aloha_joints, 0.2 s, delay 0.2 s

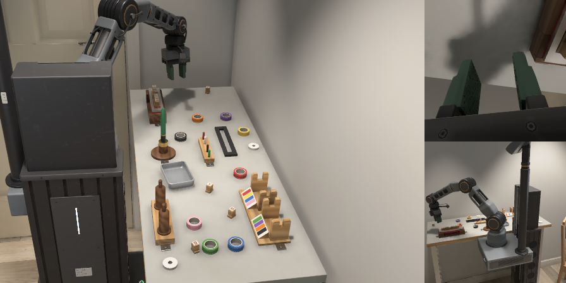R joints 38 35 83 -7 67 125, 453 -327 953, -12 -4 -99, -35 94 1, 38. Torso joints 462. Base. Camera -1296 -163 1729, 84 -15 -52, -15 -99 5
[0.657, 0.605, 1.445, -0.114, 1.166, 2.176, 0.40, 0.462, 0.000, 0.000, 0.000]

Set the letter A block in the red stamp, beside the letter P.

[0.657, 0.603, 1.447, -0.114, 1.165, 2.175, 0.40, 0.462, 0.030, 0.000, -0.001]
